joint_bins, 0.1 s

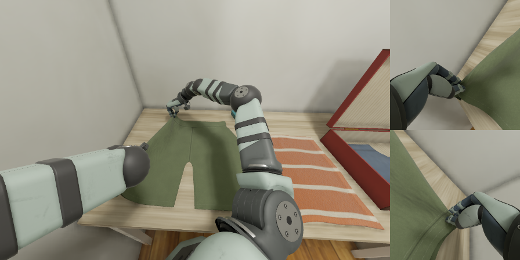R joints 123 46 34 62 18 -41 -79, 635 -372 66, 8 7 -99, 82 56 11, 1, tips 12 29 105, 18 43 106, 2 42 105, -11 40 103. L joints 149 -12 63 108 71 -24 51, 421 0 105, 0 1 -100, -82 -57 -1, 0, tips 15 -29 105, 18 -41 105, 4 -40 105, -10 -38 103. Torso joints 554. Base. Head -43 43. Camera 115 -59 513, 53 -50 -69, -68 -73 0

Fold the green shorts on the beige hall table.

130 132 135 130 138 129 121 0 128 128 128 128 128 128 128 128 128 128 128 128 133 127 131 124 130 122 124 0 128 128 128 128 128 128 128 128 128 128 128 128 127 128 128 128 128 128
